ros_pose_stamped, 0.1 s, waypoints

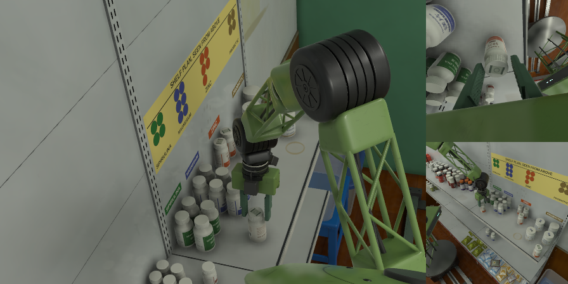R 665 55 81, -13 12 -98, -69 -73 0, 50. Base. Camera -299 449 1145, 75 -24 -61, -38 -92 -11
pose: {position: {x: 0.6653, y: 0.0552, z: 0.0813}, orientation: {x: -0.925, y: 0.369, z: 0.081, w: 0.032}}
gripper: {position: 0.0502}
base: {forward: 0.0000, left: 0.0000, turn_left: 0.000}

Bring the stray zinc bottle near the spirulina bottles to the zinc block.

pose: {position: {x: 0.6654, y: 0.0551, z: 0.0814}, orientation: {x: -0.925, y: 0.370, z: 0.081, w: 0.031}}
gripper: {position: 0.0322}
base: {forward: -0.0001, left: 0.0003, turn_left: 0.000}
